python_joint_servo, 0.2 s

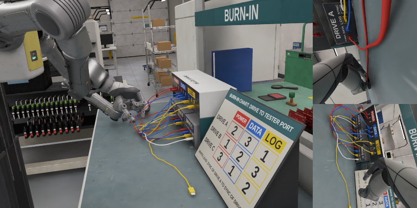R joints 77 68 -126 137 -7 -72 77, 509 -262 207, 34 -46 -82, 80 60 0, 15, tips 15 29 134, 16 73 136, 7 47 80, -11 44 71. L joints 15 36 -53 78 -39 -70 44, 595 421 12, 17 86 -48, -98 16 -5, 2, tips 16 -34 135, 19 -57 135, 7 -47 75, -11 -43 67. Torso joints 909. Base. Camera 458 -1206 523, 12 95 -28, 99 -15 -7
right.servo_j([1.342, 1.182, -2.198, 2.395, -0.121, -1.253, 1.352])
right.gripper.move(0.015)
right.move_thumb(0.015, 0.029, 0.134)
right.move_index(0.016, 0.073, 0.136)
right.move_middle(0.007, 0.047, 0.080)
right.move_ring(-0.011, 0.044, 0.071)
left.servo_j([0.262, 0.630, -0.924, 1.356, -0.672, -1.226, 0.773])
left.gripper.move(0.002)
left.move_thumb(0.016, -0.034, 0.135)
left.move_index(0.019, -0.057, 0.135)
left.move_middle(0.007, -0.047, 0.075)
left.move_ring(-0.011, -0.043, 0.067)
torso.move(0.909)
base.move(0.000, 0.000, 0.000)

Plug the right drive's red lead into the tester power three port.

right.servo_j([1.343, 1.181, -2.197, 2.393, -0.117, -1.252, 1.351])
right.move_thumb(0.015, 0.028, 0.134)
right.move_index(0.016, 0.072, 0.135)
left.servo_j([0.262, 0.628, -0.925, 1.348, -0.672, -1.215, 0.783])
left.gripper.move(0.000)
left.move_thumb(0.019, -0.056, 0.128)
left.move_index(0.021, -0.043, 0.130)
left.move_middle(0.007, -0.047, 0.072)
left.move_ring(-0.011, -0.044, 0.064)
